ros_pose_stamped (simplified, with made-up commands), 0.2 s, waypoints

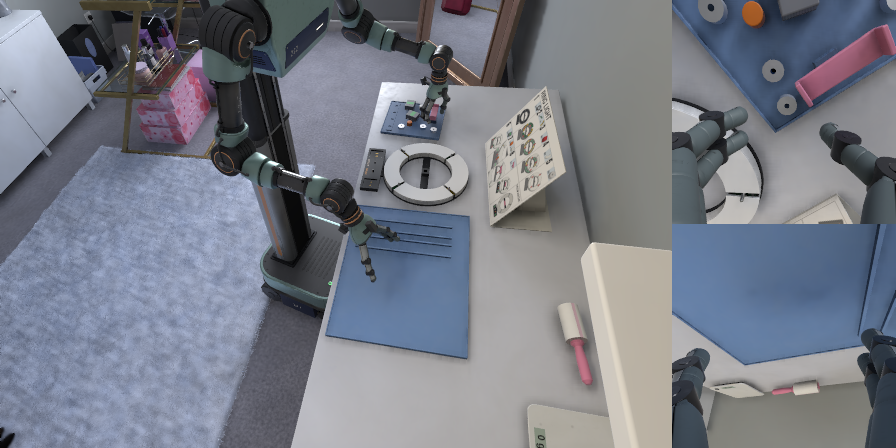R 470 -290 137, 55 0 -83, 0 100 0, 126, tips 0 -75 146, 12 74 147, -12 74 147. L 376 440 94, 0 -1 -100, 46 89 0, 62, tips 0 40 145, 12 -39 146, -12 -39 146. Base. Camera 736 -923 1121, -35 54 -77, 89 46 -8
right_pose: {position: {x: 0.4703, y: -0.2898, z: 0.1368}, orientation: {x: -0.001, y: 0.958, z: -0.001, w: 0.288}}
right_gripper: {position: 0.1261}
right_thumb: {thumb_x: 0.0000, thumb_y: -0.0749, thumb_z: 0.1456}
right_index: {index_x: 0.0115, index_y: 0.0737, index_z: 0.1467}
right_middle: {middle_x: -0.0115, middle_y: 0.0737, middle_z: 0.1467}
left_pose: {position: {x: 0.3765, y: 0.4398, z: 0.0941}, orientation: {x: 0.239, y: 0.971, z: -0.003, w: 0.001}}
left_gripper: {position: 0.0621}
left_thumb: {thumb_x: 0.0000, thumb_y: 0.0400, thumb_z: 0.1452}
left_index: {index_x: 0.0115, index_y: -0.0389, index_z: 0.1464}
left_middle: {middle_x: -0.0115, middle_y: -0.0394, middle_z: 0.1465}
base: {forward: 0.0000, left: 0.0000, turn_left: 0.000}

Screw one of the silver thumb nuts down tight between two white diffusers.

right_pose: {position: {x: 0.4702, y: -0.2902, z: 0.1368}, orientation: {x: 0.001, y: 0.958, z: 0.002, w: 0.287}}
right_index: {index_x: 0.0115, index_y: 0.0736, index_z: 0.1468}
right_middle: {middle_x: -0.0115, middle_y: 0.0736, middle_z: 0.1468}
left_pose: {position: {x: 0.3785, y: 0.4420, z: 0.0801}, orientation: {x: 0.237, y: 0.972, z: -0.003, w: 0.002}}
left_gripper: {position: 0.0463}
left_thumb: {thumb_x: 0.0000, thumb_y: 0.0291, thumb_z: 0.1452}
left_index: {index_x: 0.0115, index_y: -0.0279, index_z: 0.1464}
left_middle: {middle_x: -0.0115, middle_y: -0.0284, middle_z: 0.1465}
base: {forward: -0.0004, left: 0.0001, turn_left: 0.001}
